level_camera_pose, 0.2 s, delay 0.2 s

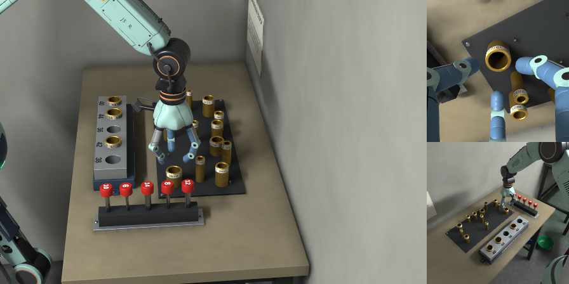R -83 940 1409, 0 100 0, 75 0 66, 47, tips 0 -32 147, 27 16 146, -27 16 147. Base. Camera 1028, 1 54 84, 100 -1 0
R479735602500600500575500566047t500500500i500500500m500500500 B500500500

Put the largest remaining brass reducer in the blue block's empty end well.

R479744602500600500575500566044t500503500i498499500m503498500
